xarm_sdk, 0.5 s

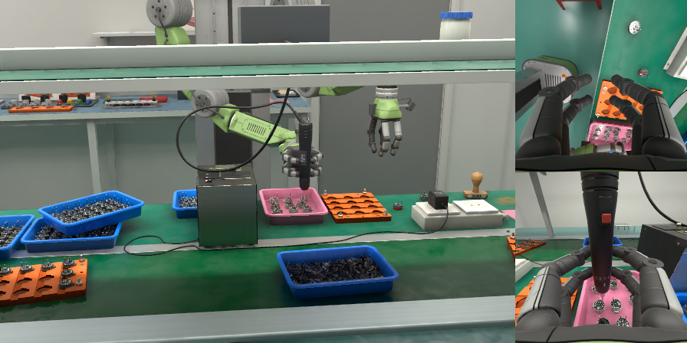R 551 168 127, 100 0 -3, 0 -100 1, 23, tips 19 -19 146, 18 21 146, -18 20 146, -18 -18 146. L 434 415 138, 0 0 -100, 98 18 0, 27, tips 18 22 147, 18 -21 147, -18 -21 147, -18 21 147. Base. Camera 1971 -67 525, -96 7 -27, 8 100 -1
right.set_servo_cartesian([551.1, 168.0, 126.6, 158.0, -88.3, 22.2])
right.set_gripper_position(158)
right.move_thumb(18.5, -18.7, 146.3)
right.move_index(18.4, 20.7, 145.8)
right.move_middle(-18.4, 20.1, 145.8)
right.move_ring(-18.4, -18.4, 145.6)
left.set_servo_cartesian([433.8, 414.6, 138.5, 179.9, 0.3, 100.1])
left.set_gripper_position(183)
left.move_thumb(18.4, 21.7, 146.6)
left.move_index(18.4, -21.4, 146.8)
left.move_middle(-18.4, -21.4, 146.8)
left.move_ring(-18.4, 21.5, 146.7)
base.move(0.0, 0.0, 0.0)

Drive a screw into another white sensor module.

right.set_servo_cartesian([557.2, 134.8, 202.3, 161.6, -88.3, 18.4])
right.set_gripper_position(57)
right.move_thumb(18.5, 13.6, 130.0)
right.move_index(19.4, -27.0, 112.0)
right.move_middle(-17.4, -26.7, 114.8)
right.move_ring(-18.4, 24.9, 117.6)
left.set_servo_cartesian([433.8, 414.6, 138.4, 179.9, 0.3, 100.1])
left.move_thumb(18.4, 21.8, 147.3)
left.move_index(18.4, -21.8, 146.9)
left.move_middle(-18.4, -21.8, 146.9)
left.move_ring(-18.4, 21.8, 146.8)
